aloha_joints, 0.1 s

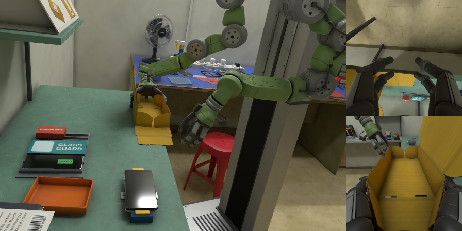R joints 47 -18 66 14 113 -139 16, 385 -224 870, 26 92 -28, 96 -27 1, 126, tips 18 -69 147, 18 74 143, -18 75 144, -18 -70 147. L joints -19 -63 58 95 24 -73 -67, 356 88 856, 43 -21 -88, 29 95 -8, 45, tips 18 30 147, 18 -31 147, -18 -31 147, -18 30 147. Torso joints 773. Base. Camera 870 924 1336, -44 -82 -38, -90 42 13
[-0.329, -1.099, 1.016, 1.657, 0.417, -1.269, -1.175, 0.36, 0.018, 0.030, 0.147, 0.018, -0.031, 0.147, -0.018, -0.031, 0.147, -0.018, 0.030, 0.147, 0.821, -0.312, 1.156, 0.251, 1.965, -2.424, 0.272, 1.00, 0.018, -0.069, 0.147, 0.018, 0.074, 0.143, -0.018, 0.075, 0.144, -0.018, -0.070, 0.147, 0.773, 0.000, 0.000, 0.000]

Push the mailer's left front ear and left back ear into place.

[-0.393, -1.055, 0.906, 1.622, 0.304, -1.040, -1.182, 0.36, 0.018, 0.030, 0.147, 0.018, -0.031, 0.147, -0.018, -0.030, 0.147, -0.018, 0.031, 0.146, 0.818, -0.315, 1.159, 0.257, 1.953, -2.420, 0.275, 0.89, 0.018, -0.027, 0.150, 0.018, 0.013, 0.147, -0.018, 0.013, 0.147, -0.018, -0.013, 0.147, 0.773, 0.000, 0.000, 0.000]
